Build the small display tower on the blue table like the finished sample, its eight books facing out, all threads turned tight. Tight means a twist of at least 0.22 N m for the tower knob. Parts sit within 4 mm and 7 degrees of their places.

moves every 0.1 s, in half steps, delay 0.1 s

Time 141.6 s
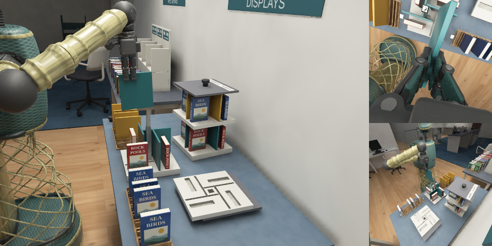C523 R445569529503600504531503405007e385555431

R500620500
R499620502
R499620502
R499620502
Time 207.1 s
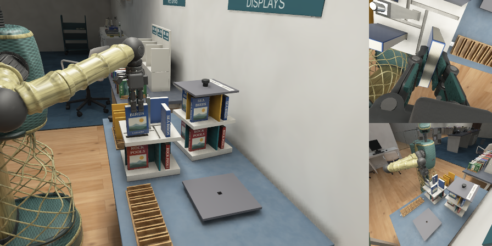C523 R451596524501600508531507405020e379564426

hold
R499500498
R501504496
R500508494
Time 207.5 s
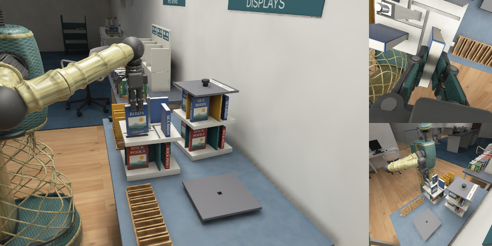C523 R451596524501600508531507405020e379565426

R497510497
R496508501498500501500
R496506499
R495502495
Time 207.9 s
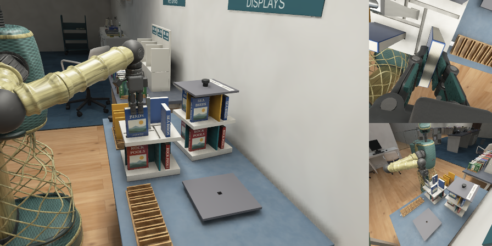C523 R451598523501600507531507405020e378566426

R494500493
R497502497496500501500
R501502504492500500500
R501502510490500501500
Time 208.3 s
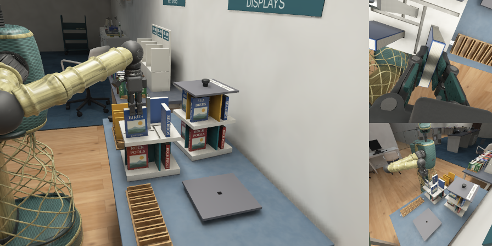C523 R450599522501600507531506405020e377567425

R501502510490500501500
R501502510490500501500
R502504508
R501508504
